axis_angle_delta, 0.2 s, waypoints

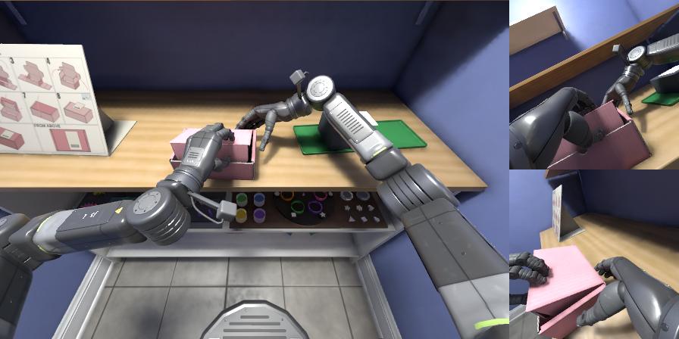R 583 15 917, -53 55 -64, 75 66 -4, 94, tips 15 -7 124, 21 103 125, 4 101 126, -12 102 122, -28 101 104. L 492 67 954, 71 -30 -64, -65 8 -76, 36, tips 16 -24 124, 21 -75 125, 4 -76 125, -13 -76 122, -28 -74 109. Base. Head 0 40. Camera 156 1 1267, 66 0 -76, 0 -100 0

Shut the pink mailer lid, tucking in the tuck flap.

right position: 0.0 0.0 0.0; rotation: 0.93 0.13 0.35 0.1; gripper: 9.3; thumb: 0.0 -0.1 0.0; index: 0.0 -0.1 0.0; middle: 0.0 0.0 0.0; ring: 0.0 0.0 0.0; little: 0.0 0.0 0.0
left position: -0.2 -0.1 -0.8; rotation: 0.28 0.94 0.21 7.0; gripper: 2.9; thumb: 0.0 -0.3 0.0; index: -0.1 0.4 0.0; middle: 0.0 0.3 0.0; ring: 0.0 0.1 0.0; little: 0.0 0.2 0.0
base: 0.0 0.0 0.0
